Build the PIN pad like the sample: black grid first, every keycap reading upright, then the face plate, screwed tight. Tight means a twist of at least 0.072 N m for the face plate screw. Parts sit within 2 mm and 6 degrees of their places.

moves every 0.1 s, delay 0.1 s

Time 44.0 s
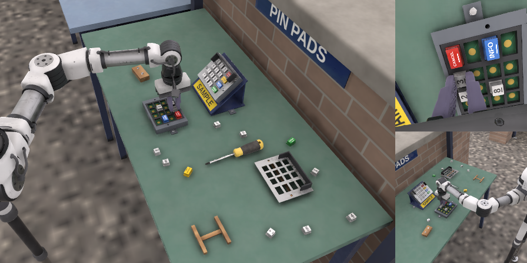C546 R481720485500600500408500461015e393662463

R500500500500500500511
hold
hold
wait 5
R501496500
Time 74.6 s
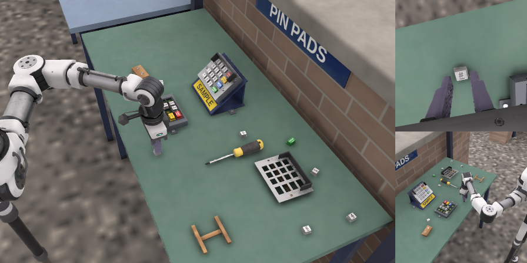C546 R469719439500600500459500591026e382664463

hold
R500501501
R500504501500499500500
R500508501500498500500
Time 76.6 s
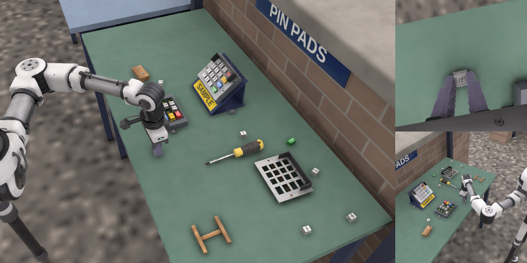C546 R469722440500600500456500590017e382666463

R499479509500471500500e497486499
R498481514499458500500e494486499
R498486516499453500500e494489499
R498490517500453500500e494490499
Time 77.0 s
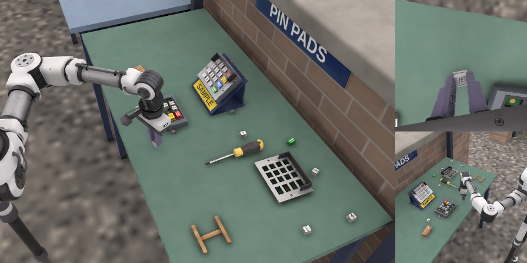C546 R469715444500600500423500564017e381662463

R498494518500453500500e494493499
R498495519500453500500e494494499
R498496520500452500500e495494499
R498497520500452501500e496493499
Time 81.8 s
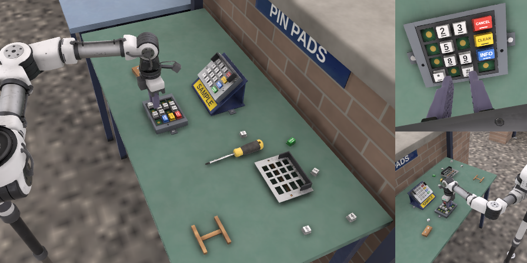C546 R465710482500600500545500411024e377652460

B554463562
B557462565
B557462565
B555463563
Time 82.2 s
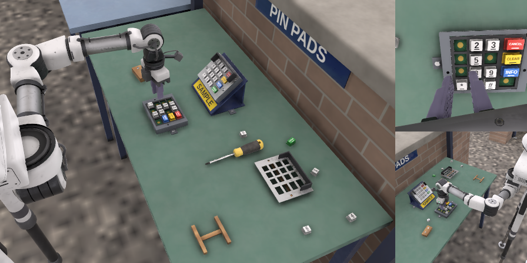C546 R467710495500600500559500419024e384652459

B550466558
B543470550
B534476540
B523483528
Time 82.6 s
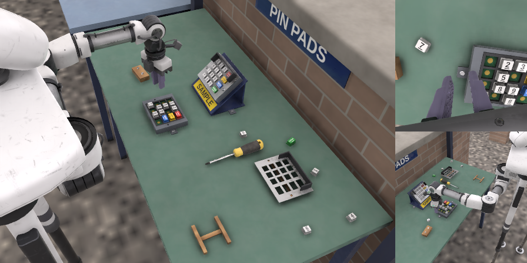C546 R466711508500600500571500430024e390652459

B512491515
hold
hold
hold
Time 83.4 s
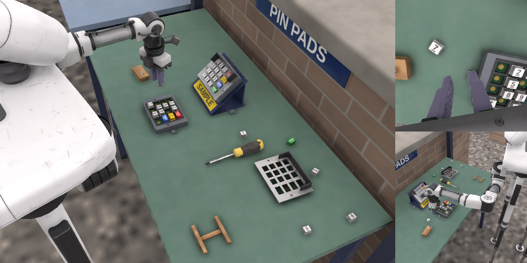C546 R465711512500600500575500434024e392652459

R539501472e516498509
R547501466e522494511
R554500461e530494514
R555500460499500500500e534496515
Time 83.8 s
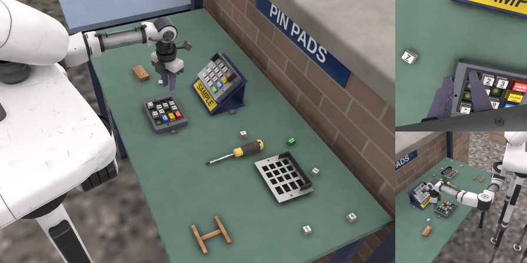C546 R479711502500600501575501434024e397651462

R556501460e537498515
R556501460e541497514
R556501460e545497513
R556500460e548497511
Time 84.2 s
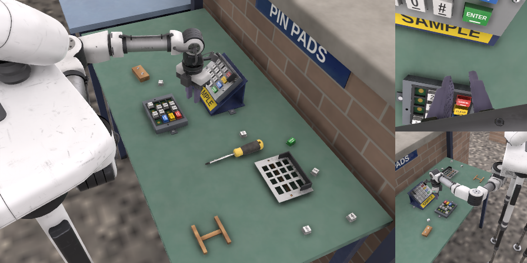C546 R501711486499600500575501434024e412650468

R556500460e550498509
R556500460e553499506
R556500460e555499503
R556500460e556501500
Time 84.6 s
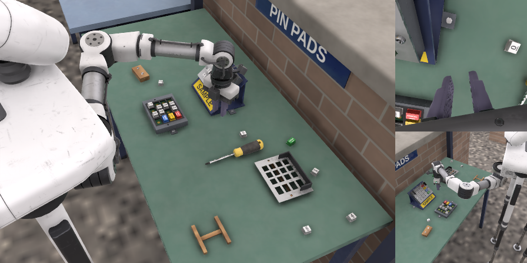C546 R523711470499600500575501434024e433648471

R556500461e557500496
R555500461e557501492
R555500460e559500487
R556500460e559502483
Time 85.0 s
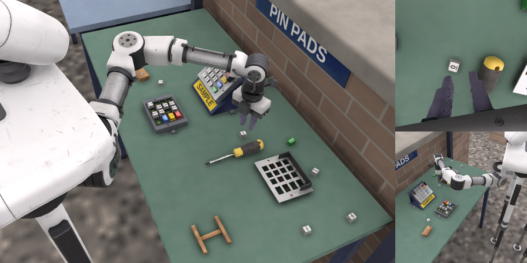C546 R545711454499600500575501434024e456648470

R557500460500500499500e558503479
R556500461e557504475
R556500461e555506471
R556501461e554506466
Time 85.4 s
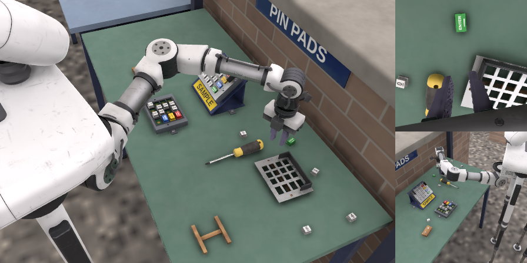C546 R568711438499600500575501434024e480649461

R554506462500500499500e551508463
R548512466e544512464
R533519478e530513474
R517521489
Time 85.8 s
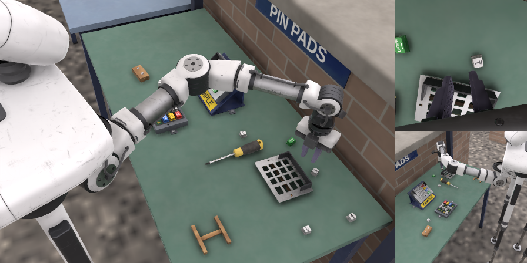C546 R588714423499600500575501434024e501653447

R506515499
R501506500
R500500501
hold
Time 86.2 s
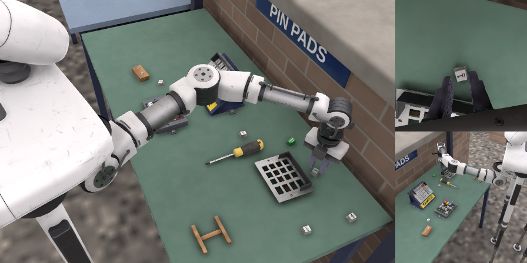C546 R593720420499600500575501434024e506656443

hold
hold
R500504500
R500508500
R500511500
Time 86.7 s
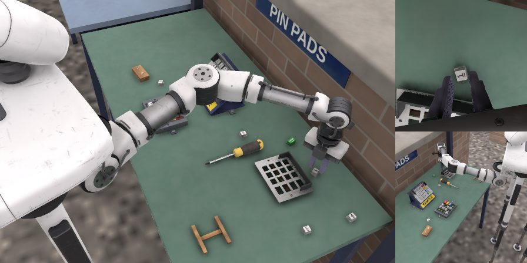C546 R593720420500600500575500434024e505656443

R500511500
R500508500
hold
hold
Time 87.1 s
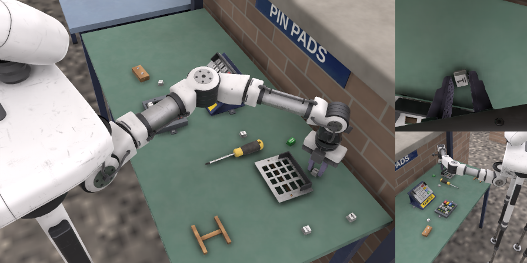C546 R593724420500600500575500434024e506659443

hold
R500500500500500500486
hold
hold
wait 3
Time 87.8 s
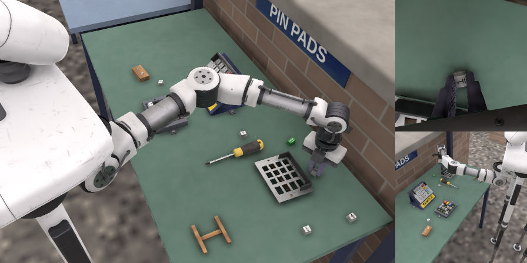C546 R593724420500600500575500434015e506659443

R500495500
R499486501500500500495
R492474505500503500504e491484506
R479464513500508500500e480478516
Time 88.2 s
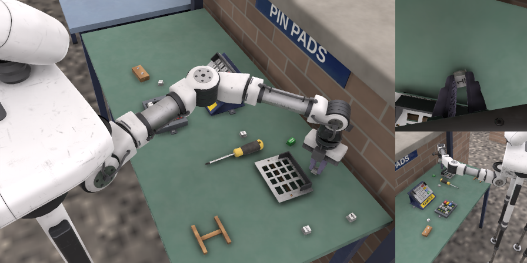C546 R593721420500600500575500434015e505658444

R464466524500515500500e465479528
R451478533500523500500e452487537
R442492538500529501500e445494539
R439498539500532501500e439498537
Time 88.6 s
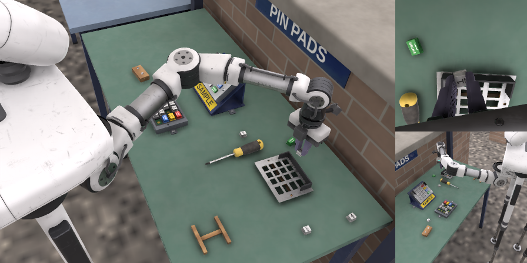C546 R578709430501600500557500418015e493650453

R438501539500533501500e438501532
R439501539500533501500e437503527
R439502540500533501500e437505522
R439501540500533501500e436505517
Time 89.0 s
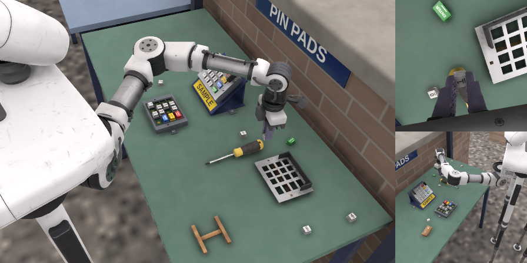C546 R554709446500600500516500401015e468650467

R439501540500533500500e435506512
R440500540501533500500e436506507
R440501540501533500500e437506502
R440501539501533501500e439507498
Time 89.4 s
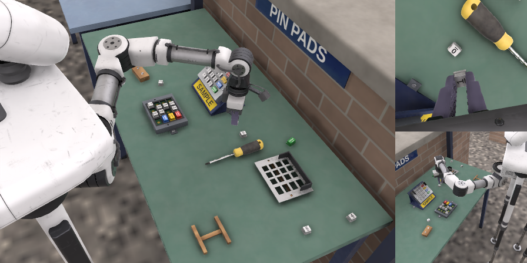C546 R530709462501600500471500404015e442652472

R440500539500533501500e439508494
R440500539500533500500e444510491
R440500540500533500500e446510488
R441500540501533500500e449509485
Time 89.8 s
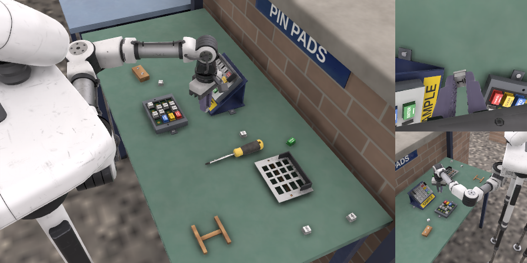C546 R506709478500600499432500427015e418656470

R441502540501529500500e454507483
R443505538501523501500e458507482
R453509531501515501500e468509485
R468514521e480509490
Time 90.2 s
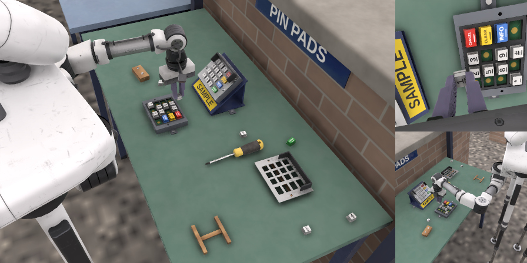C546 R482710493500600500410500456015e399659464

R484514511500503500500e490508495
R494508504e496504498
Re500501500
hold
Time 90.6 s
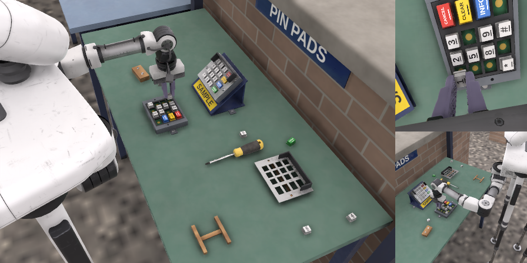C546 R476714497500600500408500460015e393662461

R501500500
R501501500
R500506500500499500500
R499510500
R499512500
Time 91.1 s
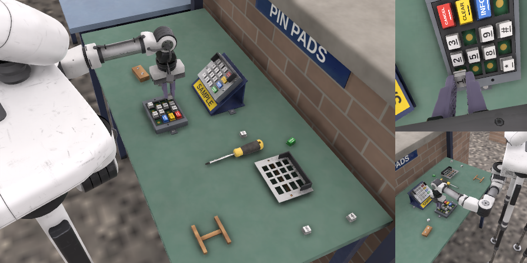C546 R476715497500600500409500460015e393663461

R500511500
R500507500
hold
hold
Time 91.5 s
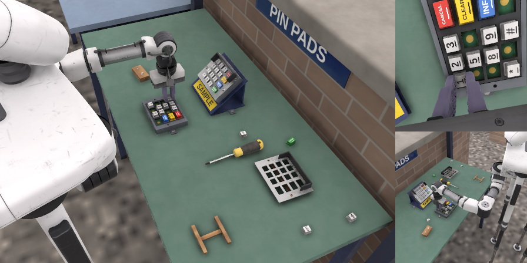C546 R476719497500600500409500459015e393665461

R500500500500500500511
hold
hold
hold
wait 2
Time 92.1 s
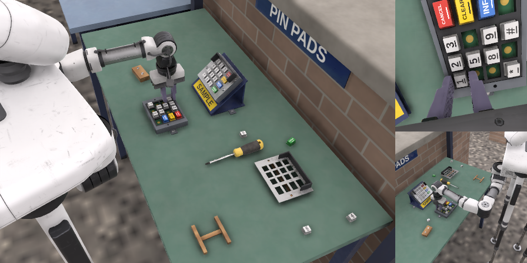C546 R476719497500600500409500459026e393665461

R500499500
R501493500
R503486498500499500500
R513481489500497500500e506488503
R525482478500494500500e514487507
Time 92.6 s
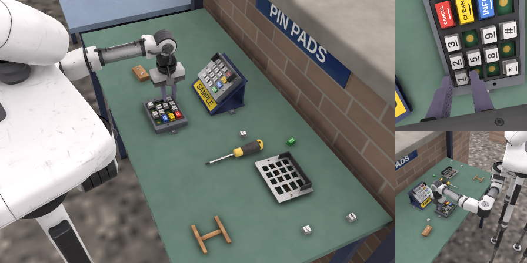C546 R476717497500600500409500459026e393664461

R539487466499487500500e525488512
R548494458499477500500e533491515
R552498454499468500500e539492516
R553500453500462500500e543490515
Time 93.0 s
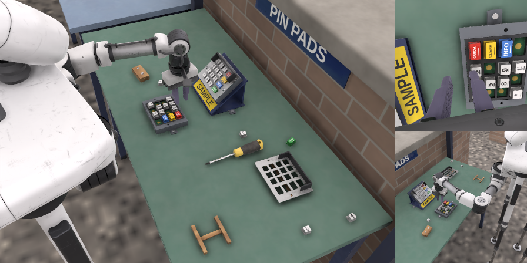C546 R490711485500600500418500443026e402659465

R553500454499459500500e548490514
R553500453499458500500e553490512
R553500454499457500500e557489509
R553501454499457500500e557491506
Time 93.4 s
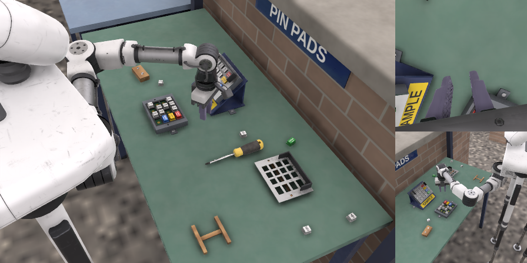C546 R511711467500600500458500409026e421655471

R553499455499457500500e560490502
R553499454499457500500e562492498
R553500454500457500500e563491493
R553500454500458500500e563491488
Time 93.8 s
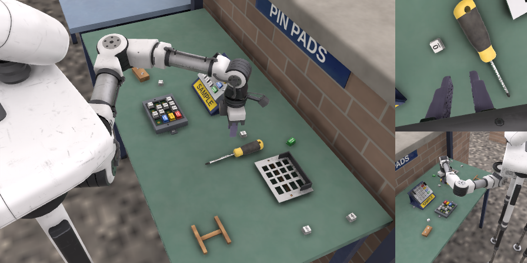C546 R532711448500600500516500401026e445651472

R553499454499458500500e564492483
R553499454499457500500e562493479
R553499454500457500500e561494474
R553500455500458500500e559497470
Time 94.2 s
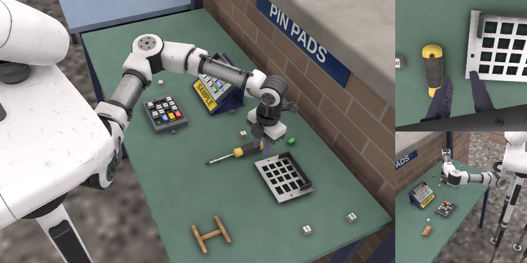C546 R554711430499600500567500426026e471648465

R554499455500458499500e556498466
R554499455499458499500e555499461
R554499454499458499500e552501457
R554499454500458499500e550503452
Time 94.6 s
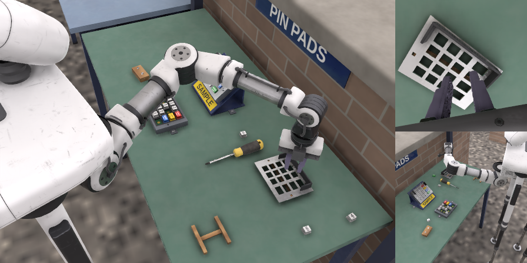C546 R575711411499600500597501475026e494647452

R554500454500459499500e548503446
R553500455500463499500e546507441
R552505457499471499500e541513438
R547511461499480499500e535517438
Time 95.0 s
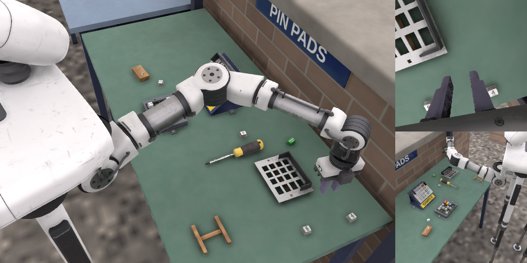C546 R596711393500600500595500530026e514648430

R533519474500489499500
R518521487
R507517498
hold
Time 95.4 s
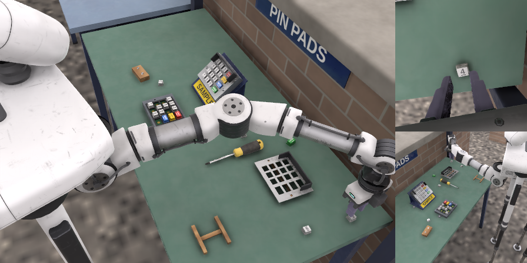C546 R609718381500600500588500547026e524655411

R500501501500500500500
hold
hold
R500504501500501500500
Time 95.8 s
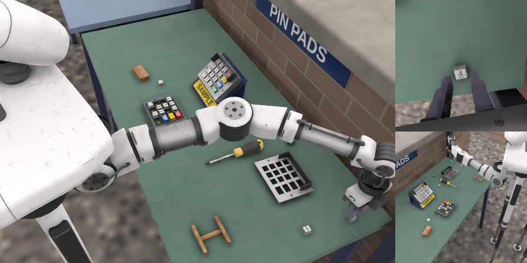C546 R610719381500600500588500548026e524656410

R499508501500503500500
R499511501
R500510500
R500507500
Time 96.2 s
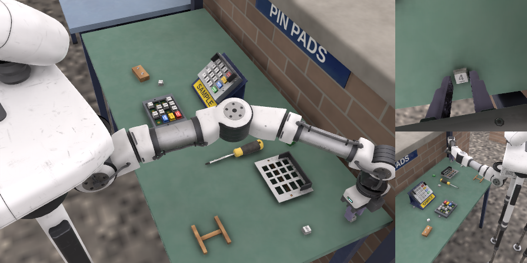C546 R610722381500600500589500545026e524658411

R500503500
hold
hold
R500500500500500500486
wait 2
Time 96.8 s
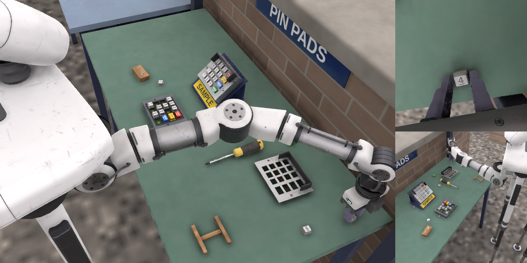C546 R610724381500600500589500545026e524659411

hold
hold
hold
R500495500500500500494
R499487500
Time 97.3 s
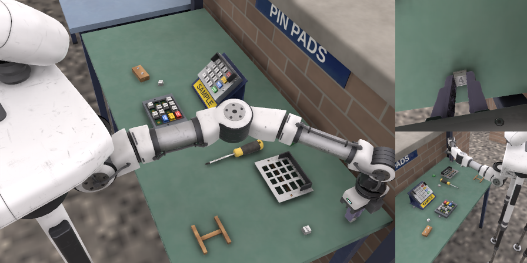C546 R610723381500600500589500545017e524659411

R494476505500501500500
R484465513500503500500e487477524
R470465525500507500500e477471542
R456476535500512500500e466475557
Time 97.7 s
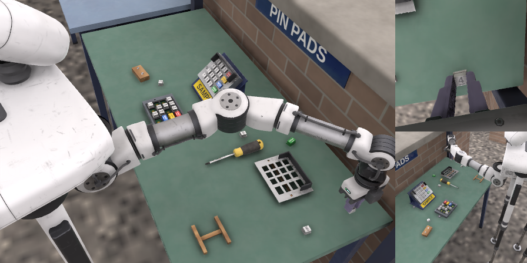C546 R606713384500600500590500543017e522654415

R447490542500516501500e458483563
R444498545500519501500e454488560
R443500545500520501500e451490554
R443502545500521501500e448494549
